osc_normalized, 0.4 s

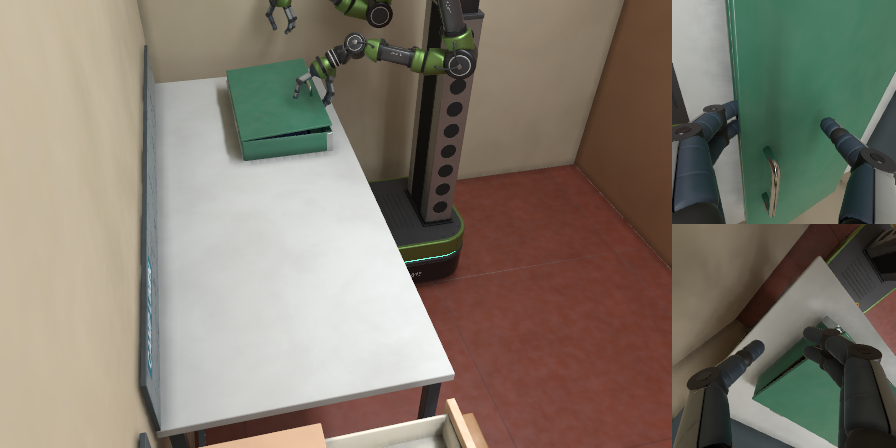R 446 -313 992, 0 0 -100, -75 66 0, 42, tips 0 -31 146, 12 29 147, -12 29 147. L 424 126 918, 42 0 -91, 91 1 42, 86, tips 0 50 146, 12 -53 147, -12 -53 146. Base. Camera 773 1980 1953, -18 -74 -65, -97 23 1

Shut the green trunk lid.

[0.000, 0.000, 0.000, 0.000, 0.000, 0.000, 0.32, 0.000, 0.000, 0.000, 0.000, 0.000, 0.000, 0.000, 0.000, 0.000, -0.024, 0.000, -0.031, 0.005, 0.002, 0.000, -0.32, 0.000, 0.000, 0.000, 0.000, 0.015, 0.000, 0.000, 0.025, 0.000, 0.000, 0.000, 0.000]
